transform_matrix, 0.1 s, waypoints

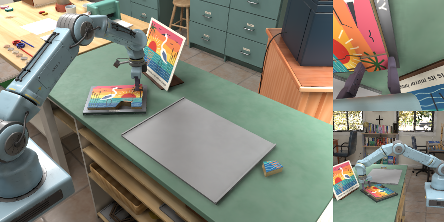R 687 138 40, -6 -6 -100, 71 70 -9, 47. Base. Camera -91 -781 754, 58 56 -59, 69 -73 -1
matrix: -0.703 0.709 -0.060 0.687 0.711 0.700 -0.064 0.138 -0.003 -0.088 -0.996 0.040; gripper: 0.047
base: 0.000 0.000 0.000

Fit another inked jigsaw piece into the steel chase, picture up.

matrix: -0.696 0.715 -0.064 0.688 0.718 0.693 -0.066 0.137 -0.003 -0.092 -0.996 0.036; gripper: 0.038
